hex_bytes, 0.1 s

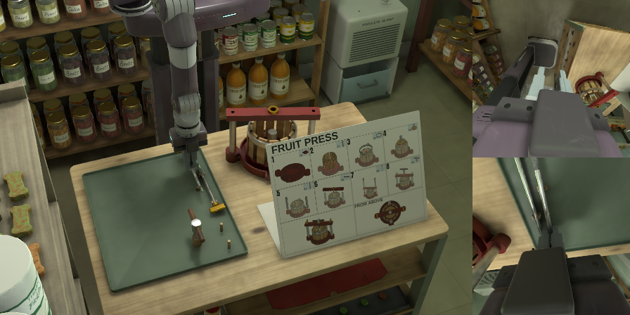R -125 1247 1272, 0 100 0, -94 0 -33, 7. L 272 967 1723, -5 100 -1, 29 0 -96, 28. Base. Camera 2173, 0 69 72, 100 -1 0

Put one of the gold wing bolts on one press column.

8017FF73D800800800FFF6F88F282F8077746EDB49800800800
